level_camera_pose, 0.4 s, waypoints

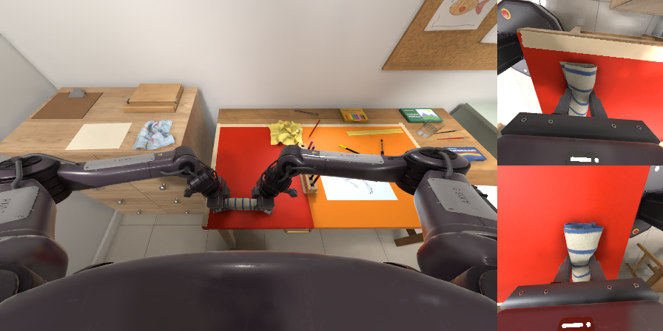R 32 639 245, -27 96 0, 0 0 -100, 31. L -86 640 247, 28 96 0, -1 0 100, 32. Base. Head 0 56. Camera 1409, 0 83 56, 100 0 0
R508660311473596500500500400031 L478660312528596500499500600032 B500500500 E500500

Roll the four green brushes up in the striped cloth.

R508660311473596500500500400029 L478660312528596501499500600030 E499500
